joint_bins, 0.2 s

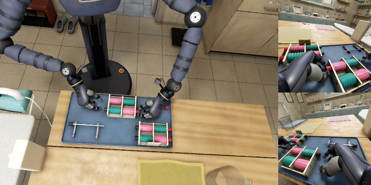R joints 15 43 -60 112 -12 -42 119, 470 -85 37, 26 66 -71, 93 -36 1, 15, tips 15 25 125, 15 68 126, 6 43 74, -10 40 66, -21 39 60. L joints 77 33 -130 69 31 25 107, 569 105 34, -25 -66 -70, -93 36 0, 5, tips 16 -32 124, 16 -60 125, 6 -43 73, -10 -41 65, -22 -39 59. Torso joints 826. Camera 856 -84 937, -39 22 -89, 31 95 10

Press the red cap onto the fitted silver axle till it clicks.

128 128 128 128 128 128 128 41 128 128 128 128 128 128 128 128 128 128 128 128 128 128 128 128 128 127 127 128 129 129 0 128 125 126 128 131 126 128 128 127 128 128 127 128 128 128 128
